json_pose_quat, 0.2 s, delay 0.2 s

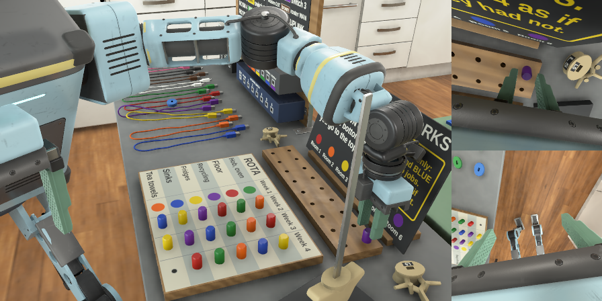R 492 -109 1043, 0 0 -100, 0 -100 0, 110. L 613 443 796, 0 0 -100, 87 -49 0, 30. Base. Camera 831 -164 1307, -60 62 -51, 72 69 -1
{"right": {"position": [0.492, -0.109, 1.043], "rotation": [0.000, -1.000, 0.000, 0.000], "gripper": 0.110}, "left": {"position": [0.613, 0.443, 0.796], "rotation": [0.001, -0.864, -0.504, 0.001], "gripper": 0.030}, "base": [0.000, 0.000, 0.000]}

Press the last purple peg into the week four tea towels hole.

{"left": {"position": [0.613, 0.443, 0.775]}}
